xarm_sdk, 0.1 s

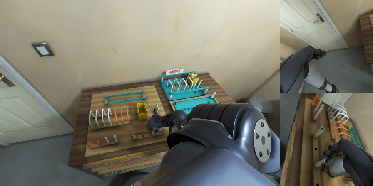R 271 -304 82, 0 -1 -100, 87 50 0, 10, tips 15 33 125, 24 59 126, 6 57 125, -10 38 64, -21 40 56. L 392 317 429, 0 0 -100, -100 0 0, 96, tips 15 12 123, 21 -106 124, 4 -106 125, -13 -107 122, -28 -104 102. Base. Head -41 49. Camera 109 -52 759, 50 -44 -75, -66 -75 0
right.set_servo_cartesian([270.5, -304.3, 81.8, -179.8, 0.4, 120.1])
right.set_gripper_position(86)
right.move_thumb(14.7, 33.4, 124.6)
right.move_index(23.9, 59.0, 125.7)
right.move_middle(6.0, 57.2, 125.3)
right.move_ring(-9.9, 38.5, 63.6)
right.move_little(-21.5, 40.0, 56.5)
left.set_servo_cartesian([392.3, 317.3, 429.5, 180.0, 0.0, -90.0])
left.set_gripper_position(850)
left.move_thumb(15.0, 12.0, 123.1)
left.move_index(21.1, -105.7, 124.2)
left.move_middle(4.0, -106.2, 125.3)
left.move_ring(-12.6, -106.9, 121.5)
left.move_little(-28.2, -104.4, 102.2)
base.move(0.0, 0.0, 0.0)
head.move(-41.3, 48.7)

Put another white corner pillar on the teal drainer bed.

right.set_servo_cartesian([272.1, -305.7, 107.5, -179.7, 0.4, 120.1])
right.set_gripper_position(0)
right.move_thumb(15.4, 36.5, 124.7)
right.move_index(23.5, 57.3, 125.2)
right.move_middle(6.0, 56.6, 124.7)
right.move_ring(-10.0, 39.1, 63.6)
right.move_little(-21.2, 40.1, 56.4)
left.set_servo_cartesian([392.2, 317.4, 429.5, 180.0, 0.0, -90.0])
